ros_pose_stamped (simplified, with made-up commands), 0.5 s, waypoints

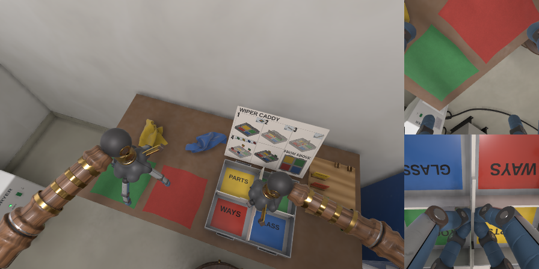R 577 58 110, -2 4 -100, 70 71 2, 2, tips 0 -10 178, 12 1 179, 1 12 178, -10 0 177. L 486 537 278, 0 0 -100, 2 -100 0, 195, tips 0 110 179, 110 0 179, 0 -110 179, -110 0 179. Base. Camera 315 229 1090, 45 15 -88, 32 -95 0
right_pose: {position: {x: 0.5770, y: 0.0579, z: 0.1105}, orientation: {x: -0.378, y: -0.926, z: -0.014, w: 0.014}}
right_gripper: {position: 0.0024}
right_thumb: {thumb_x: 0.0000, thumb_y: -0.0102, thumb_z: 0.1782}
right_index: {index_x: 0.0117, index_y: 0.0013, index_z: 0.1785}
right_middle: {middle_x: 0.0013, middle_y: 0.0119, middle_z: 0.1778}
right_ring: {ring_x: -0.0104, ring_y: -0.0003, ring_z: 0.1773}
left_pose: {position: {x: 0.4858, y: 0.5371, z: 0.2778}, orientation: {x: -1.000, y: -0.008, z: 0.002, w: 0.002}}
left_gripper: {position: 0.1954}
left_thumb: {thumb_x: 0.0000, thumb_y: 0.1097, thumb_z: 0.1789}
left_index: {index_x: 0.1098, index_y: 0.0000, index_z: 0.1788}
left_middle: {middle_x: 0.0000, middle_y: -0.1098, middle_z: 0.1788}
left_ring: {ring_x: -0.1098, ring_y: 0.0000, ring_z: 0.1788}
base: {forward: 0.0000, left: 0.0000, turn_left: 0.000}

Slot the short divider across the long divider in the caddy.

right_pose: {position: {x: 0.5767, y: 0.0578, z: 0.1043}, orientation: {x: -0.378, y: -0.926, z: -0.014, w: 0.014}}
right_gripper: {position: 0.0000}
right_thumb: {thumb_x: 0.0040, thumb_y: 0.0179, thumb_z: 0.1577}
right_index: {index_x: -0.0293, index_y: -0.0116, index_z: 0.1435}
right_middle: {middle_x: -0.0046, middle_y: -0.0271, middle_z: 0.1459}
right_ring: {ring_x: 0.0226, ring_y: 0.0078, ring_z: 0.1513}
left_pose: {position: {x: 0.4858, y: 0.5373, z: 0.2777}, orientation: {x: -1.000, y: -0.008, z: 0.002, w: 0.002}}
base: {forward: 0.0000, left: 0.0001, turn_left: 0.000}
